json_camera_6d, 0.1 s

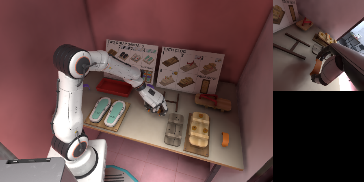R 115 119 1105, 5 73 68, 90 26 -34, 71, tips 21 21 177, 34 113 178, 9 113 178, -14 60 80, -31 59 72. Base. Camera 902, -4 -73 -68
{"arm": {"position": [0.115, 0.119, 1.105], "rotation": [0.429, -0.632, 0.646, 0.902, 0.261, -0.343], "gripper": 0.071, "thumb": [0.021, 0.021, 0.177], "index": [0.034, 0.113, 0.178], "middle": [0.009, 0.113, 0.178], "ring": [-0.014, 0.060, 0.080], "little": [-0.031, 0.059, 0.072]}, "base": [0.000, 0.000, 0.000]}

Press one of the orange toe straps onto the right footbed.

{"arm": {"position": [0.068, 0.106, 1.105], "rotation": [0.405, -0.634, 0.659, 0.913, 0.250, -0.321], "gripper": 0.056, "thumb": [0.024, 0.065, 0.166], "index": [0.032, 0.091, 0.175], "middle": [0.008, 0.092, 0.173], "ring": [-0.015, 0.061, 0.079], "little": [-0.030, 0.059, 0.072]}, "base": [0.000, 0.000, 0.000]}
